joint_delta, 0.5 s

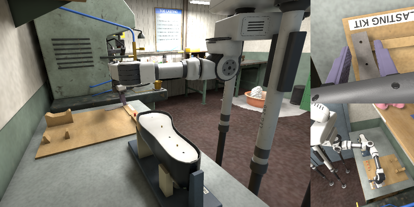R joints -12 89 91 87 -97 -85 -101, 703 -315 41, -11 -9 -99, -44 90 -3, 37. Torso joints 660. Base. Camera 527 656 366, -2 -94 -34, -100 4 -3

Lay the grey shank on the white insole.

R501494503500506504499500 B500500500
